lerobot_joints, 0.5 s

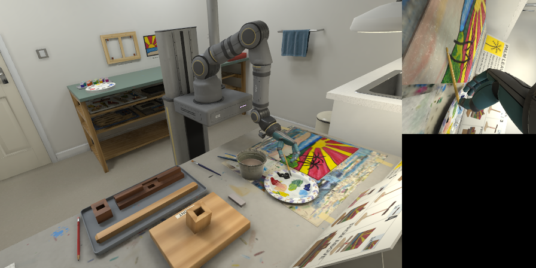R joints -14 56 2 125 21 -60 -64, 479 41 39, 49 -58 -65, 76 65 0, 15, tips 13 25 104, 17 53 105, 4 54 105. Torso joints 584. Base. Camera 895 -626 551, -74 50 -45, 59 80 -10
{"j1.pos": -14.3, "j2.pos": 56.0, "j3.pos": 1.8, "j4.pos": 125.3, "j5.pos": 21.0, "j6.pos": -60.4, "j7.pos": -64.2, "grip.pos": 19, "thumb_x.pos": 12.6, "thumb_y.pos": 25.4, "thumb_z.pos": 104.2, "index_x.pos": 17.4, "index_y.pos": 52.7, "index_z.pos": 105.2, "middle_x.pos": 3.7, "middle_y.pos": 54.0, "middle_z.pos": 105.2, "t1.pos": 584.0, "forward.pos": 0.0, "left.pos": 0.0, "turn_left.pos": 0.0}

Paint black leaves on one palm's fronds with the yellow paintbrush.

{"j1.pos": -18.5, "j2.pos": 62.1, "j3.pos": 1.1, "j4.pos": 122.4, "j5.pos": 26.2, "j6.pos": -69.1, "j7.pos": -67.8, "grip.pos": 17, "thumb_x.pos": 12.7, "thumb_y.pos": 26.2, "thumb_z.pos": 105.2, "index_x.pos": 18.4, "index_y.pos": 52.3, "index_z.pos": 105.1, "middle_x.pos": 3.7, "middle_y.pos": 52.4, "middle_z.pos": 105.3, "t1.pos": 584.0, "forward.pos": 0.1, "left.pos": -0.2, "turn_left.pos": 0.0}
